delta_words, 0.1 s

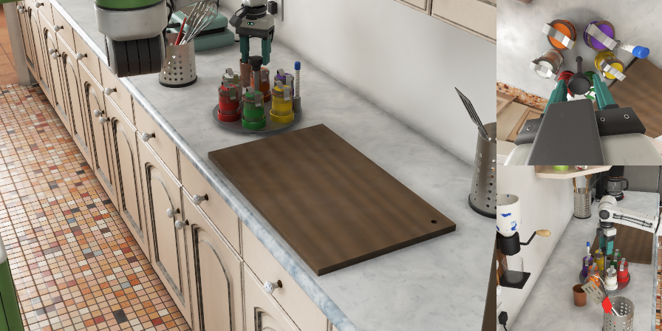R -3 753 1945, 0 100 1, 91 0 -41, 51. Base. Camera 1824, -2 49 87, 100 3 0

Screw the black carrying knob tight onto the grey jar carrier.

R down 1 ccw 28 B500500500
